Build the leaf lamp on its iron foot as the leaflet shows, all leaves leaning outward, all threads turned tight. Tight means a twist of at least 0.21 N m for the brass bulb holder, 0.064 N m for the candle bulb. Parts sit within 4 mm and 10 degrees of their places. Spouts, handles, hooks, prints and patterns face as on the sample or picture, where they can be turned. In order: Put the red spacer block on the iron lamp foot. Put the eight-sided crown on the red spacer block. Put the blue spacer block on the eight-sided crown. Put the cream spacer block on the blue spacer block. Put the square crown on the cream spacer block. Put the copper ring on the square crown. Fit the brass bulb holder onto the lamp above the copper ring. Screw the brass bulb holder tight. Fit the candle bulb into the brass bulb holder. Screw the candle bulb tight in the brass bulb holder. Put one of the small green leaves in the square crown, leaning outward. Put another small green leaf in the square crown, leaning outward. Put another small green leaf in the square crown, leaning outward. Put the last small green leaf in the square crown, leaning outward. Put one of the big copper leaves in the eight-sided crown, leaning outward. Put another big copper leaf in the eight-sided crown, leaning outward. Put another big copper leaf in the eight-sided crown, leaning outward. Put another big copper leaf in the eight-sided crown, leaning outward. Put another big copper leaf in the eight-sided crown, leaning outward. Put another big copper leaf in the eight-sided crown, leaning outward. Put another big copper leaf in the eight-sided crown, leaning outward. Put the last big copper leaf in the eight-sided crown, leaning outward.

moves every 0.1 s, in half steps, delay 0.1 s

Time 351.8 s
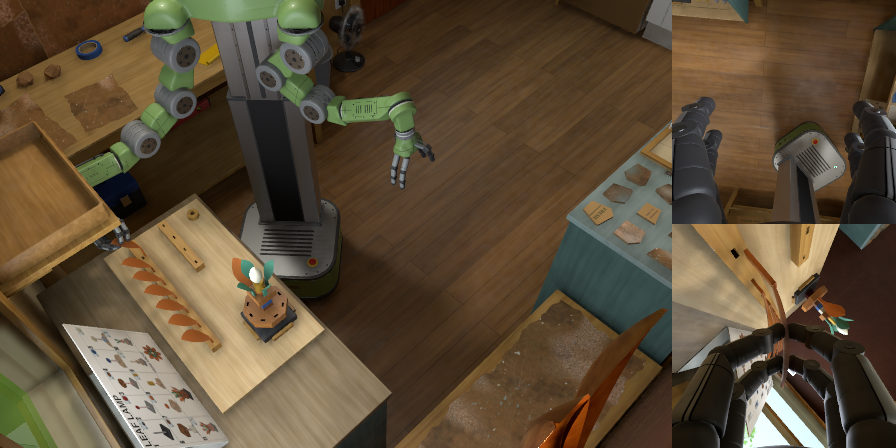C553 R318845501579539452560435546000t518495646i518509646m482508646r482494645e323823586 L539855569518598490430506429126t518574647i518426647m482426647r482574647e465818611

R584482552
R584484549
R577486539499498504500
R576492522499500513500
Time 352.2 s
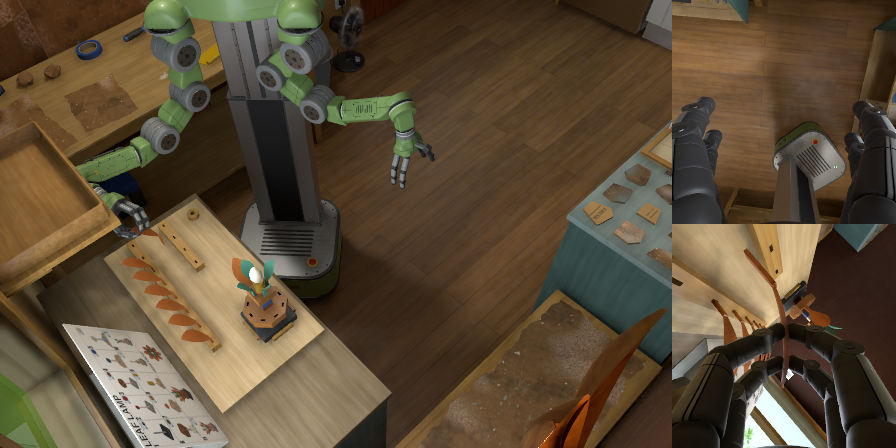C553 R333842510578539451561435546000t518495645i518509646m482508646r482494645e335830596 L539855569518598490430506429126t518574647i518426647m482426647r482574647e465818611

R583494507499500521500
R586488492503496528500
R583480487506494534500
R576472483509492537500
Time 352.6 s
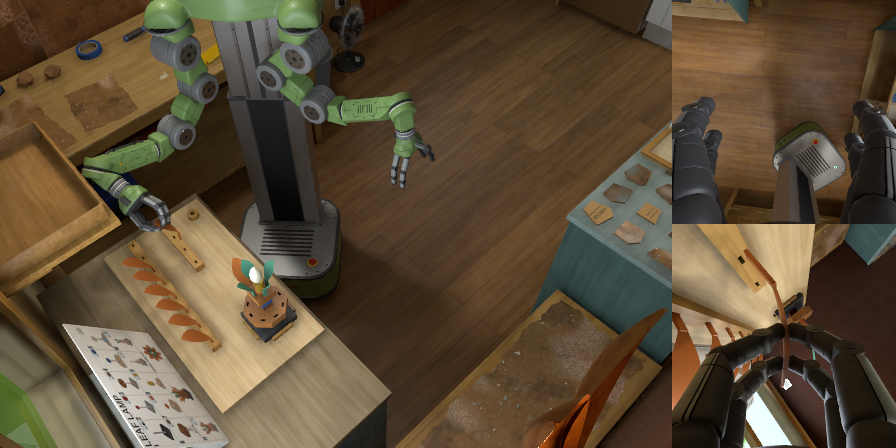C553 R349841512572550452569444546000t518495646i518509646m482508646r482494645e346833602 L539855569518598490430506429126t518574647i518426647m482426647r482574647e465818611

R571468485510490538500
R565468488507490538500
R564470495507492538500
R564472504504494538500
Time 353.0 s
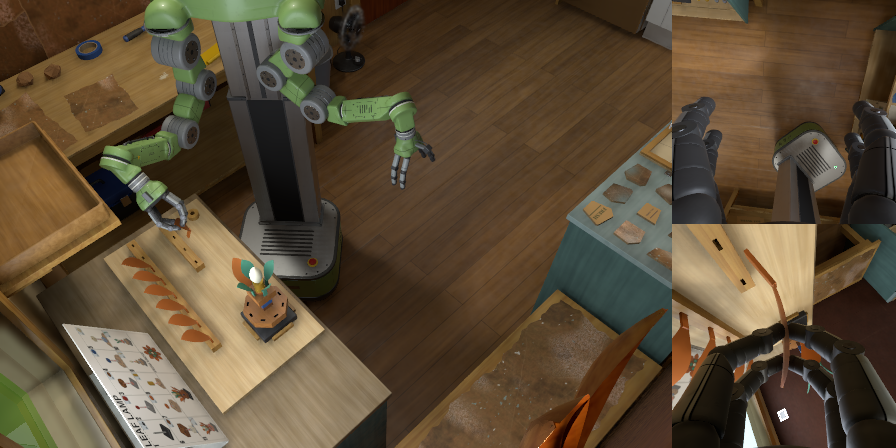C553 R364836509558570460579461547000t518495645i518509646m482508646r482494645e350829597 L539855569518598490430506429126t518574647i518426647m482426647r482574647e465818611

R565472514503494540500
R565476528500492540500
R561478544499494538500t500519489r500529482
R551480562495494537500
